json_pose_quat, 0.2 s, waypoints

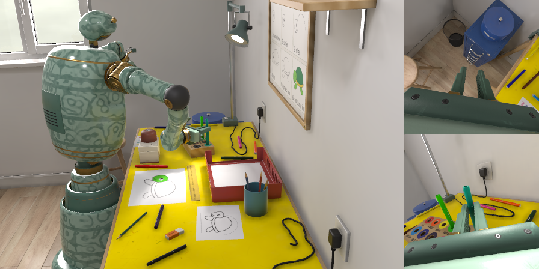R 391 -385 122, 100 3 -5, 3 -100 0, 12. L 510 297 234, 52 -11 -85, -20 -98 0, 23. Base. Camera -843 -1735 769, 63 70 -35, 73 -68 -4
{"right": {"position": [0.391, -0.385, 0.122], "rotation": [0.010, -0.724, -0.008, -0.689], "gripper": 0.012}, "left": {"position": [0.510, 0.297, 0.234], "rotation": [0.029, 0.956, -0.097, 0.274], "gripper": 0.023}, "base": [0.000, 0.000, 0.000]}

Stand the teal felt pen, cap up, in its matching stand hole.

{"right": {"position": [0.389, -0.385, 0.107], "rotation": [0.010, -0.727, -0.006, -0.686], "gripper": 0.000}, "left": {"position": [0.510, 0.296, 0.234], "rotation": [0.030, 0.956, -0.096, 0.274]}}
